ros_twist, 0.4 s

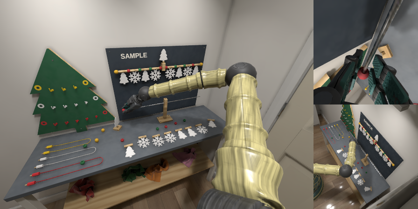R 819 -376 171, 65 31 -70, -76 31 -57, 23. Base. Head -41 31. Camera 119 -60 651, 65 -56 -51, -65 -76 0

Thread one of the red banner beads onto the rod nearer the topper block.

twist: {linear: {x: -0.022, y: -0.054, z: 0.001}, angular: {x: 0.00, y: 0.00, z: 0.00}}
gripper: {position: 0.019}
cmd_vel: {linear: {x: 0.000, y: 0.000}, angular: {z: 0.000}}
head: {pan: 0.00, tilt: 0.00}
